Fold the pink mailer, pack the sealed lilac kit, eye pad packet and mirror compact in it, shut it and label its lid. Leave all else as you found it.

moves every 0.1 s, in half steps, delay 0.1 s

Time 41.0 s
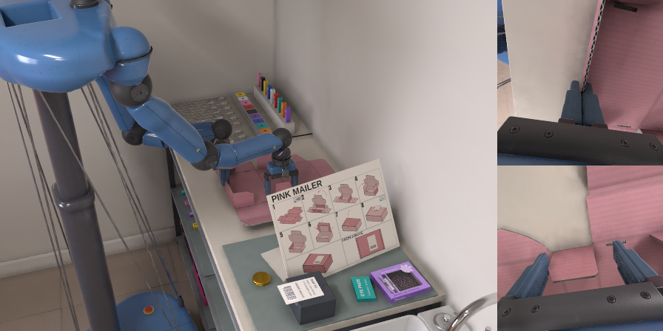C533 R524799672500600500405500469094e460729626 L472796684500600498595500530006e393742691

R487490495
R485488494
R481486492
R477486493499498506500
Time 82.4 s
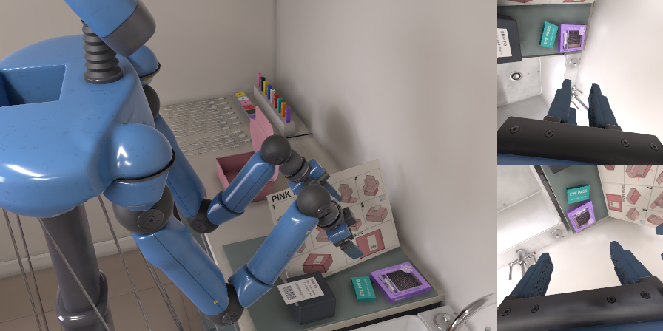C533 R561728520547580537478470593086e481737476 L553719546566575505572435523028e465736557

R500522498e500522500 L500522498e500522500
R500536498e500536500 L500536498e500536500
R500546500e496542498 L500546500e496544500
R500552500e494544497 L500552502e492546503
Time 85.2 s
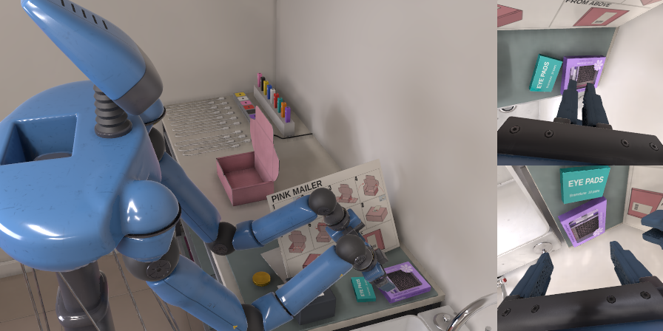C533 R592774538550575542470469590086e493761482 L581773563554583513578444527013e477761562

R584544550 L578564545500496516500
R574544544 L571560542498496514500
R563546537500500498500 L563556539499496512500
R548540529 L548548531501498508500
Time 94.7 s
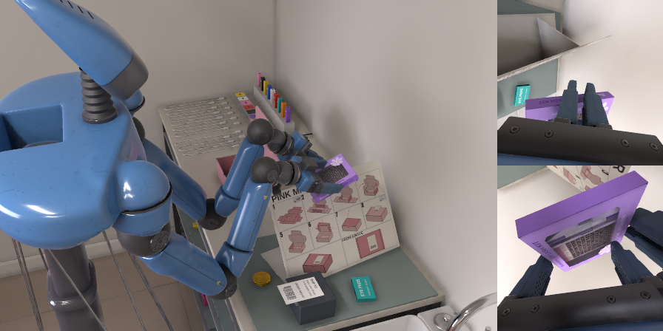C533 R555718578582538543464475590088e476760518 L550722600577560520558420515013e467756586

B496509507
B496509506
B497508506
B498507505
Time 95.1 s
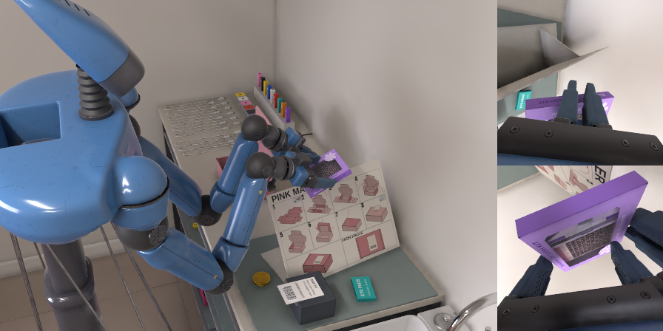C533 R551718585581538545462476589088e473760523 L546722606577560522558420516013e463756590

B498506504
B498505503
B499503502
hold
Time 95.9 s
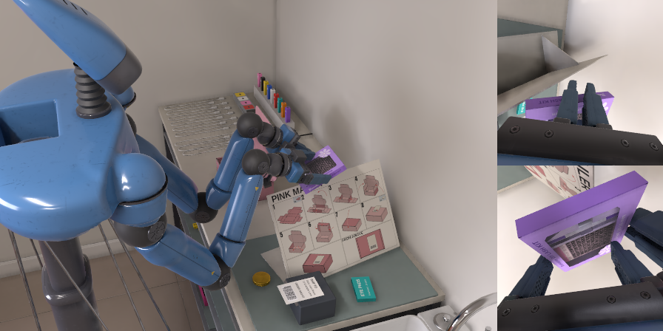C533 R548718589580538546461475589088e471760527 L542722611576560523558420517013e459756595

B500501501
B500502503
B500504505
B500506506
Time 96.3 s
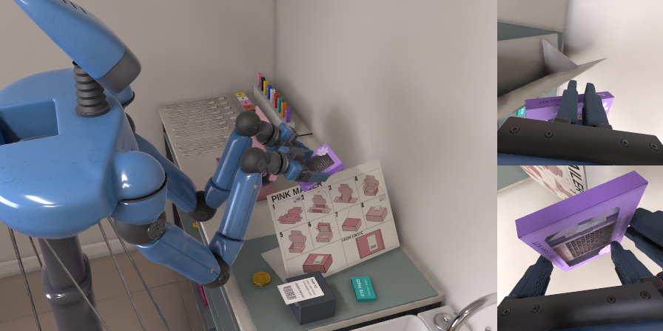C533 R548718592580538547460475588088e470760528 L541722613576560524558420518013e459756596

B500507508
B500508510
B500509511
B500510511
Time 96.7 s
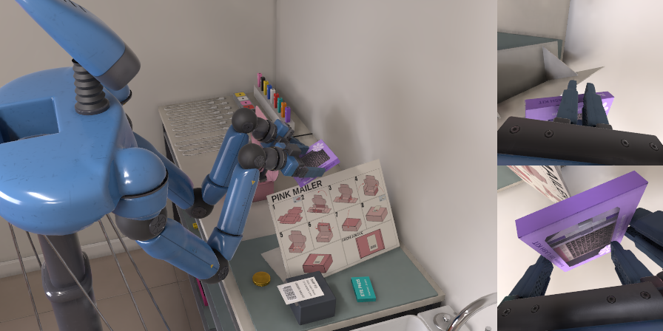C533 R545718599579538549458476587088e470760533 L538722620575560526557420519013e456756600

B501510511
B501510511
B500510511
B500509511
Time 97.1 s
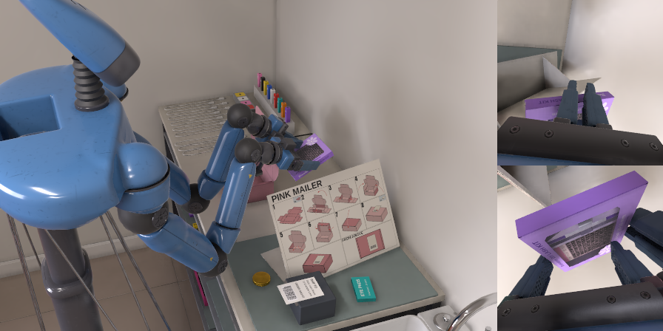C533 R541718608577538551455475586088e468760539 L534722629574560529557420521013e453756606

B500508510
B500507509
B500506507
B500504505
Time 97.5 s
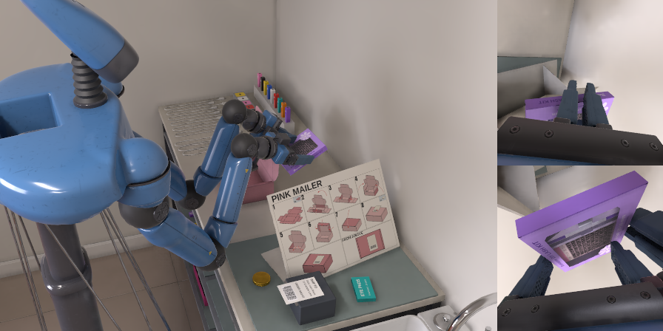C533 R538718616575538554452476584088e467760545 L529722636574560531556420523013e449756611

B500503503
hold
B500501501
B500502503
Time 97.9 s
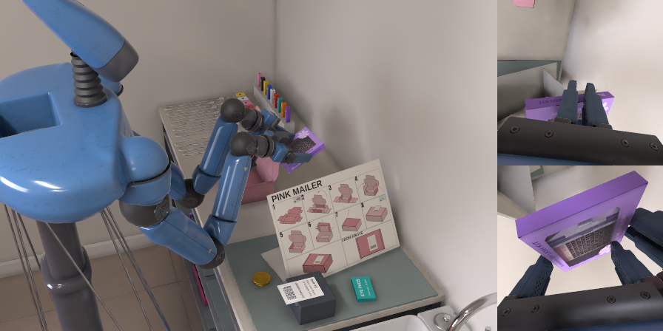C533 R537718618575538554452476584088e466760547 L528722638573560531556420523013e448756613

B500504504
B501505506
B501507508
B500508509
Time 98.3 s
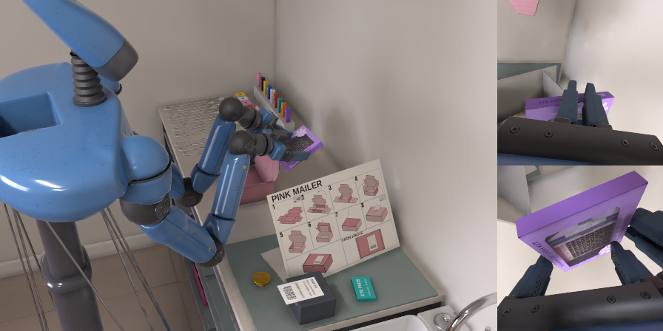C533 R535718621574538556450475583088e466760549 L526721642573560533555420524013e447756615

B500509510
B500509511
B500510511
B500510512
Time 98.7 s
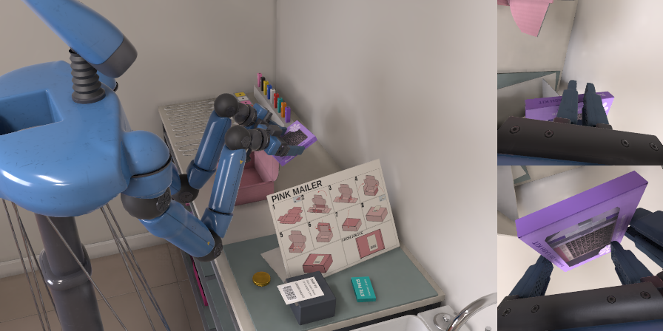C533 R531718629572538558448475582088e464760555 L522722650572560535555420526013e443756620

B501510512
B501509511
B500508509
B500507508
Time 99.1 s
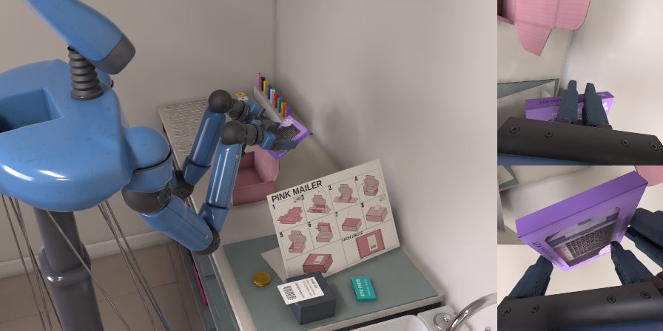C533 R526718638570538560445476580088e462760561 L516722658571560537554420528013e439756626

B500507508
B500505506
B500503504
hold
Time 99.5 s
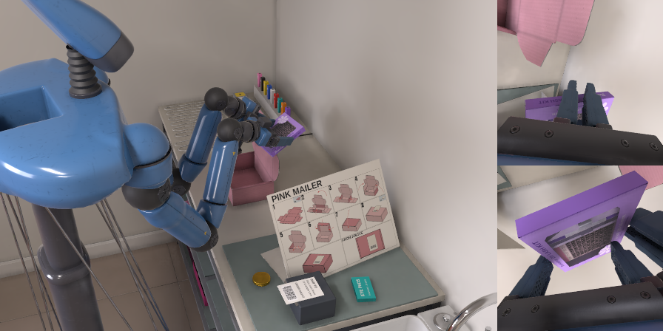C533 R523718643569538562443476579088e461760565 L513722663570560539553420529013e435756629

B500502501
B500503503
B500505506
B500507509
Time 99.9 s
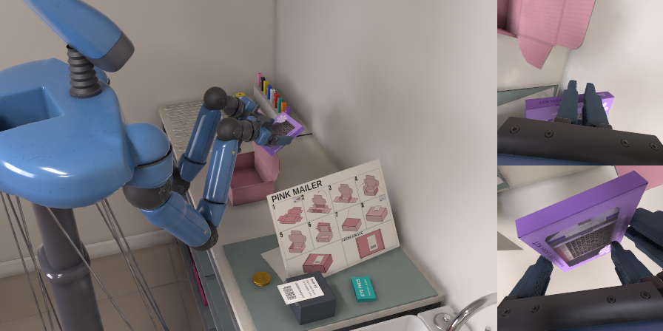C533 R522718645568538562443475578088e460760567 L512722664569560539553420529013e434756630

B500509510
B501509510
B501508509
B500505506
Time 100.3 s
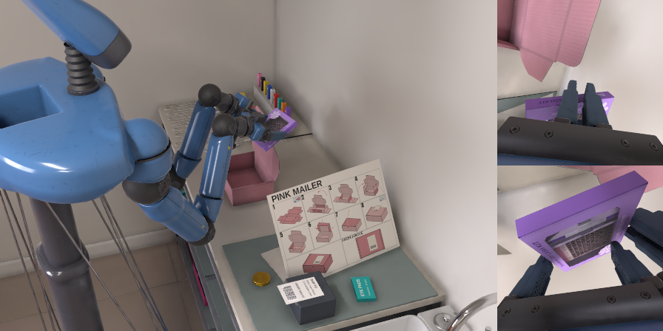C533 R517718653567538564440476576088e458760572 L506722672568560541552420531013e431756635

hold
hold
hold
hold
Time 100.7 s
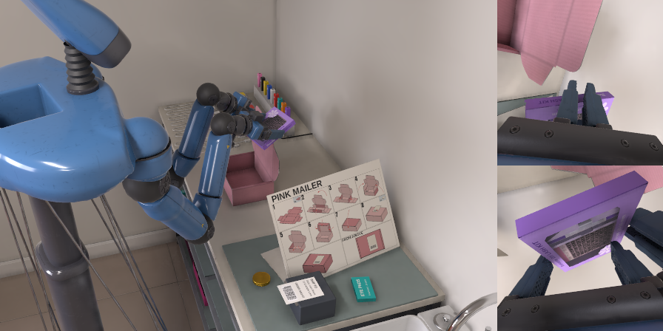C533 R516718654566538565440475576088e457760574 L505722673568560542552420531013e429756636

hold
hold
hold
hold
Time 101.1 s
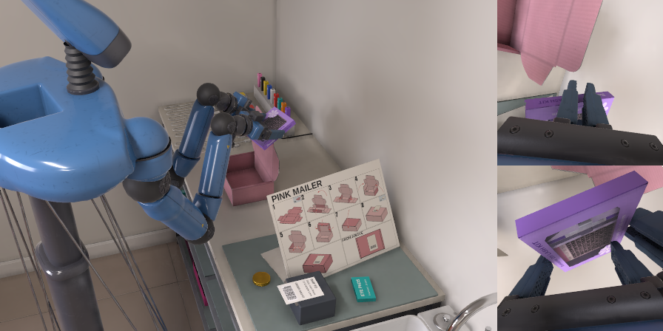C533 R516718654566538565440476576088e457760573 L505722673568560542552420531013e429756636

hold
R470508520502502502500 L483510508500506498500
R444518539502506502500 L461522527498510498500
R426526553502508502500 L445530543498512500500
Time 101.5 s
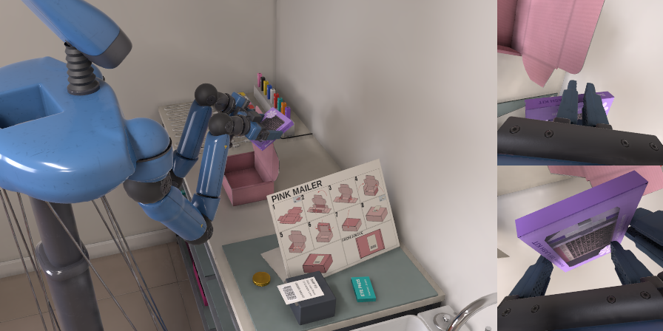C533 R514720656567538563442475577088e456760574 L502723675569560540552420530013e427757637

R420534560502508502500 L437536550498512502500
R426546559501508506500 L445550549496512504500
R440560555499508510500 L459562545495512509500
R458574553498506516500 L475576541494512515500
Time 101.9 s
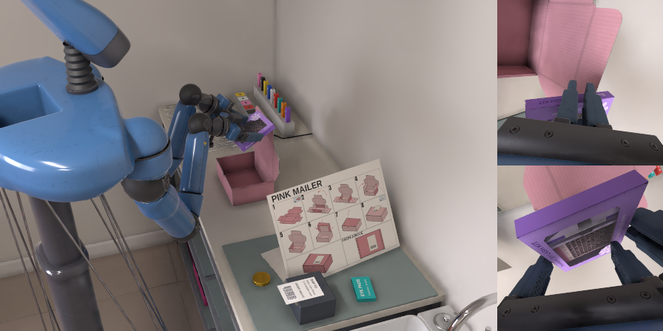C533 R499729667572541557449475582088e446761577 L489732687571562533556422527013e415763643

R474584551494506521500 L489588540492510519500
R484590550495506523500 L496594537491508523500
R486590550495504525500 L498594536491508523500
R486590550495504525500 L498594534491508523500
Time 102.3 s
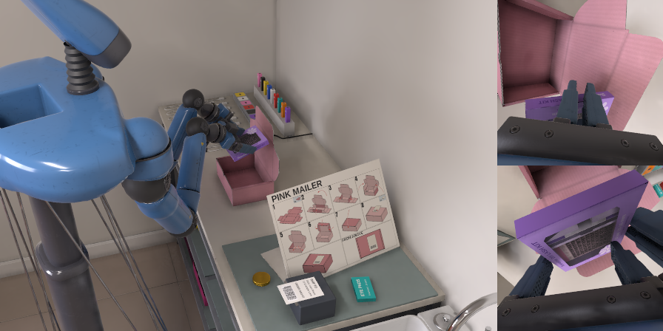C533 R495748677569554549459473587088e444759580 L486751697562574525569433527013e408765646

R488590548495504525500 L498594532491508523500
R488590548495504525500 L498594532491508523500
R488586548495504525500 L498590532490508521500
R489572544496504521500 L499578526492508519500
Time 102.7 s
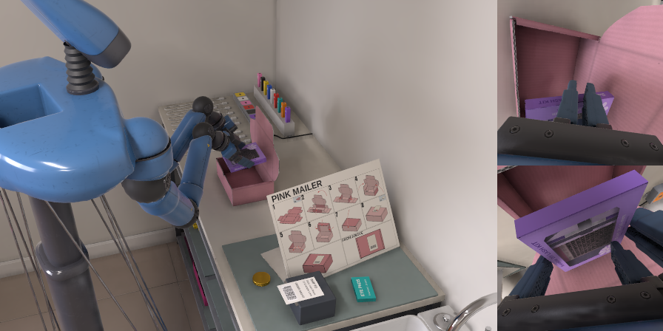C533 R494768686560568542468472591088e445754585 L485771707550585517581447526013e408764649

R492554535498504516500 L500560518494506515500
R492528521 L501534506495504509500
hold
hold
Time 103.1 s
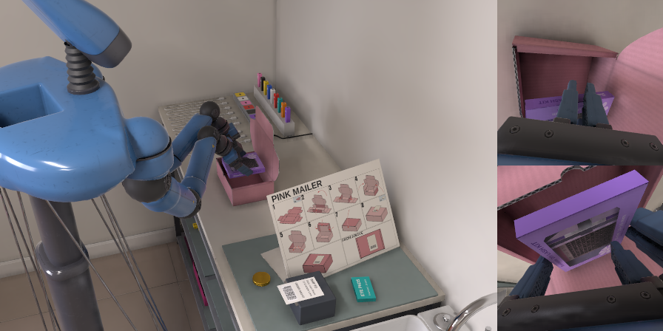C533 R493779691555574538474473592088e447749591 L485782712542590513586456525013e409762652

hold
hold
hold
R508516519502496502500 L512524501498498500500
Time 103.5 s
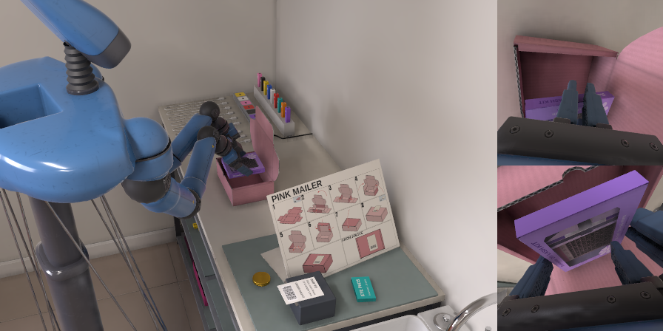C533 R493779690555574538473472592088e447750591 L485782711542590513586456525013e409762652

R517538526504494502500 L521544506498496500500
R513556521 L516562502
R501564512 L509572495
R495560507 L503568490
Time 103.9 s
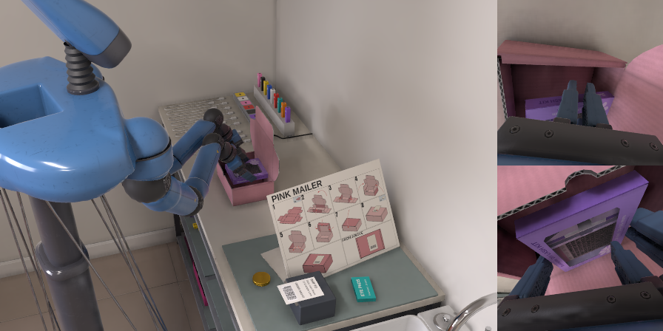C533 R496789693554575539472472592088e448748592 L488792714541590514586456527013e410762652

R493550507 L501556488
R495534507 L501540490
R495518509 L503526490
R497508508502498502500 L503516490
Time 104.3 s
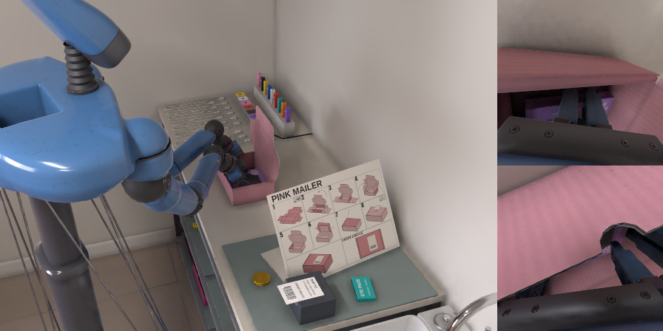C533 R496800693554575539471472592088e448748592 L488803714542590514586456527013e408764650

R497502508 L501510492
R498498500 L500506498
R501496492 L497504506
R505494489 L495498511
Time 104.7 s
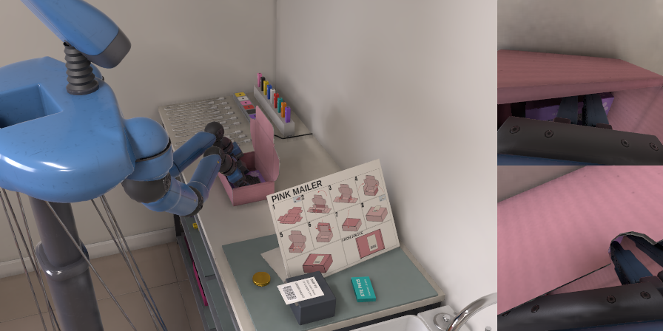C533 R496801693553575540471472591086e448748592 L488804714542590513586456527013e408764650

R505490489502500500500 L495488511
R501464494 L499464506
R500438496 L498436502
R501416494 L498416504
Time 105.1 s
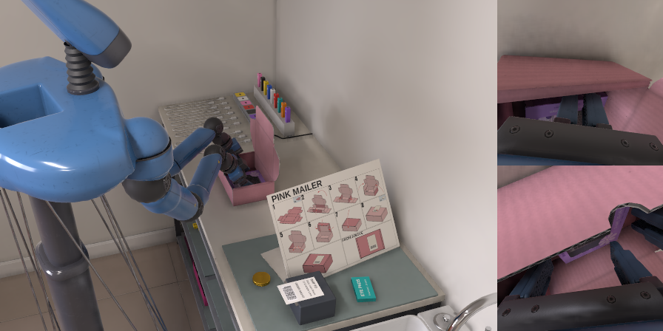C533 R496795691553574541471471591086e448751589 L487799716542590513586456527013e408763652

R503410492 L497412508
R501442494 L499442506
hold
R502500500 L500500500
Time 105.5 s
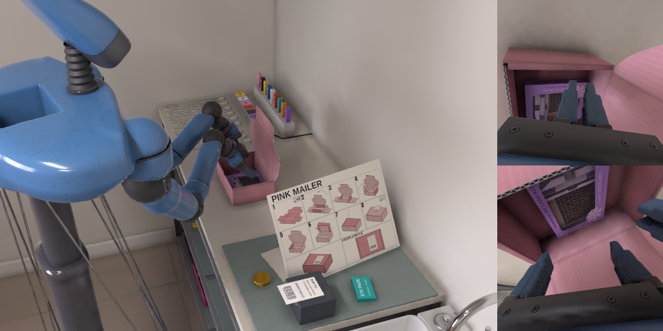C533 R496780689553574541471471591086e449751589 L486784717542590513586456527013e411760655

hold
hold
hold
L498498498
hold
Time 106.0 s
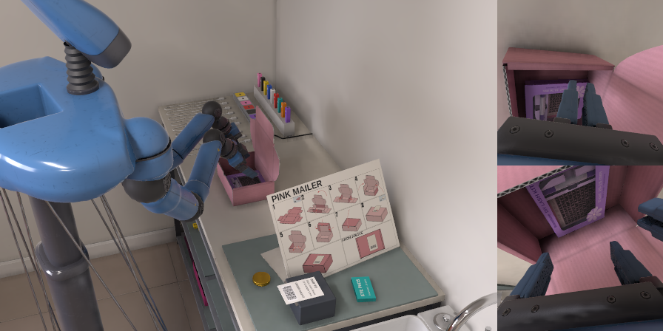C533 R497781689553574541471471591086e449751589 L486785717542590513586456527013e411760655

hold
hold
B502503500
B508510499
B515519497
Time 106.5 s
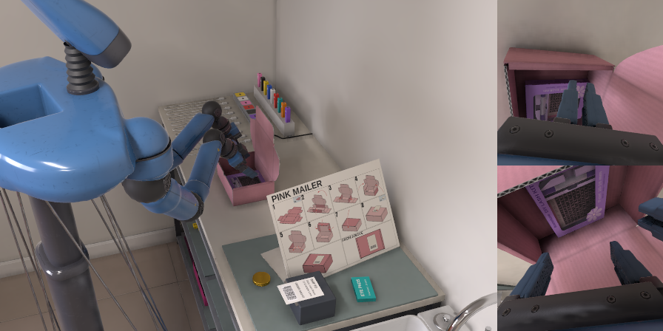C533 R497781690553574541471471591086e449751589 L486784717542590513586456527013e411760656

B519524496
B517522497
B511513499
hold
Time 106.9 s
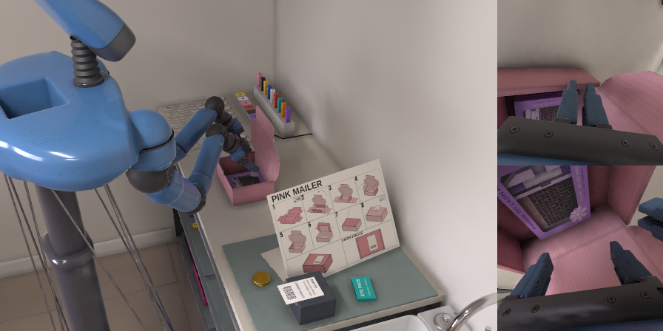C533 R499781701553574540472471591086e450751600 L489785729542590512586456526013e413760667

hold
hold
hold
hold
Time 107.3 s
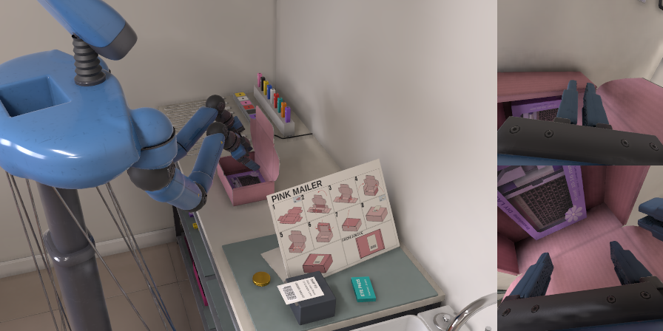C533 R499780701554574541472471591086e450751601 L489784728542590513586456526013e413760668

hold
hold
hold
hold
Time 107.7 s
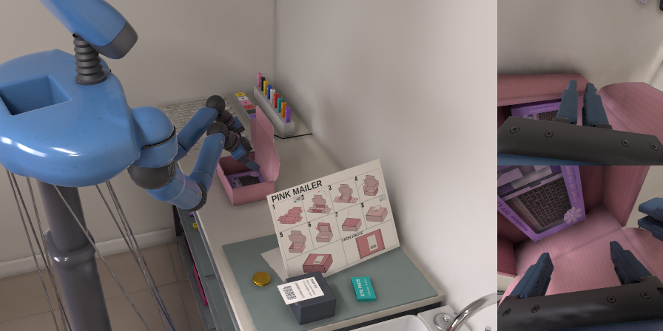C533 R499781703553574540472471591086e450751601 L489785730542590512586456527013e413760668

hold
R504472485504506500500 L500496500
R509444473506514499500 L500496504
R513418460508520501500 L500494502
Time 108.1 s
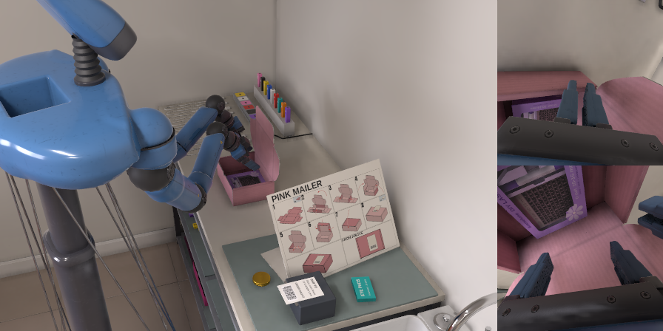C533 R500778700554574540473470591086e450752601 L489784729542590513586456526013e413760668

R516400448510524503500 L500490498
R517394440513526505500 L500488498
R519396437513528505500 L500488498
R524402433513528505500 L498488500
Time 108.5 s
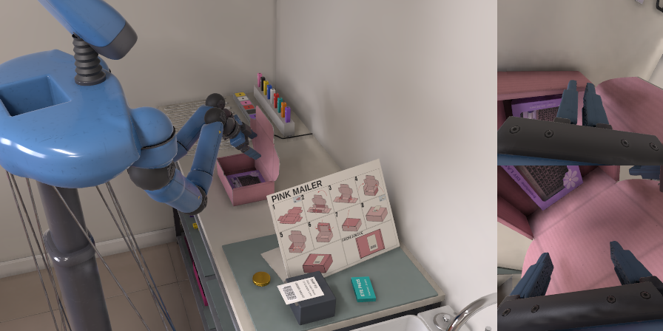C533 R503758690559572537489462592086e451753599 L489782729542590513586456526013e413760669

R530408428513526507500 L496488502
R537420419515524504500 L494490503
R542432410516522502500 L492490503
R549448402518520500500 L490488503
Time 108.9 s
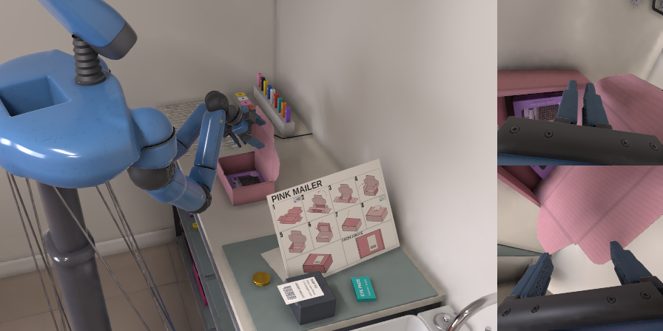C533 R509738674563570533508452587086e454752599 L488780730542590513586456526013e414759669

R554460397520518498500 L488488503
R558472394518516496500 L486490504
R560480394513514494500 L484492504
R560484392511516495500 L485492506
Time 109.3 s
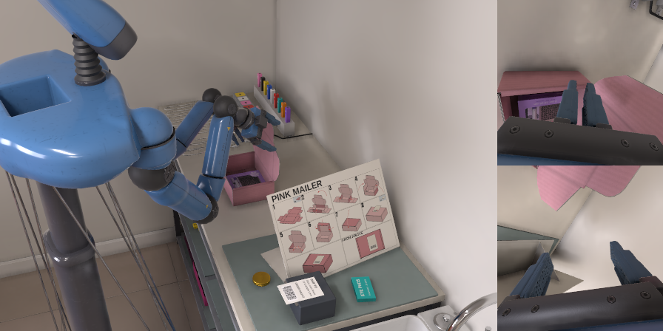C533 R520729652568565534518440578086e460757591 L486778731542590513586456526013e413759670

R558484392509518495500 L485490508
R558484394507518493500 L485488508
R560484394505518493500 L483490506
R560484392504520496500 L483490506
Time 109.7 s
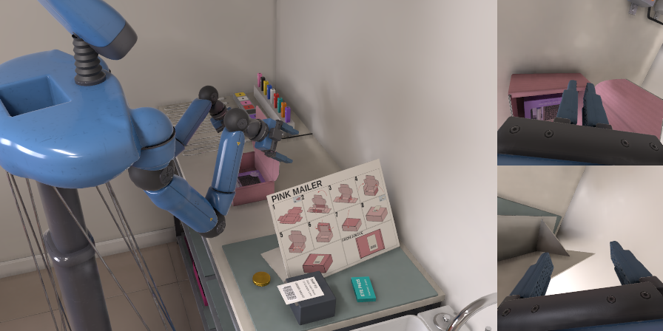C533 R533725628575559530524433570086e466761580 L482776732542590513586456526013e412759671

R558486392504520496500 L485490506
R558486392504522496500 L485490506
R558484390502522496500 L485490506
R558484390500522496500 L485490506
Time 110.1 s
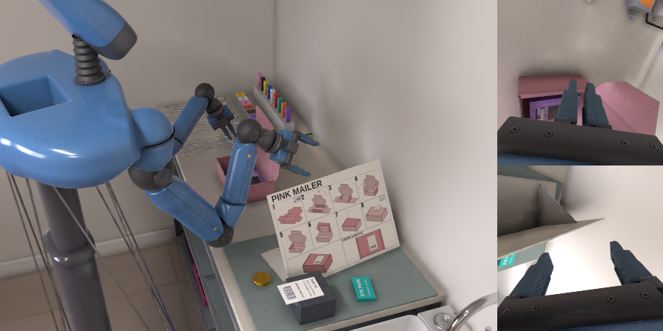C533 R546722604581555520532430564086e473762571 L479773734542590513586456526013e410760672

R558488392498522498500 L485490506
R558496392498522502500 L485490508
R558508394499524506500 L485492508
R561528400499526512500 L485494506
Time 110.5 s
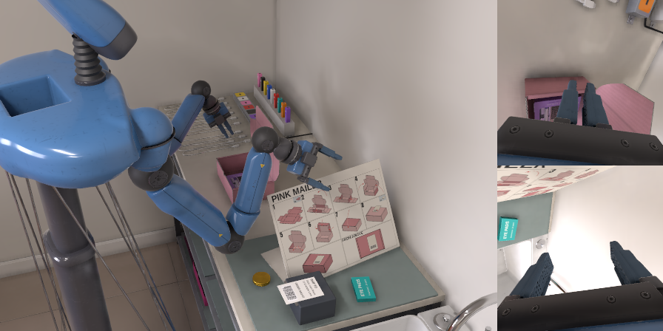C533 R559720580583555507542430558086e481761562 L476771735542590513586456526013e409759673

R560548408500528520500 L484498504
R554572425503530526500 L488504503
R548592444503530528500 L492510503
R540606465506528532500 L496512502
